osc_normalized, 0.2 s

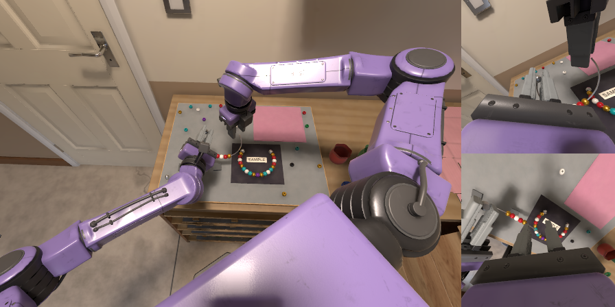R 449 -277 973, 8 -5 -100, 13 -99 6, 30. L 494 -193 972, 72 -68 -14, -63 -56 -54, 13. Base. Head -32 58. Camera 108 -37 1505, 44 -28 -85, -54 -84 0

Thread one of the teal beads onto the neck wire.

[0.283, 0.005, 0.066, 0.052, -0.084, 0.115, 0.36, 0.000, 0.000, 0.000, 0.000, 0.000, 0.000, 1.00, 0.000, 0.000, 0.000, 0.000, 0.000]
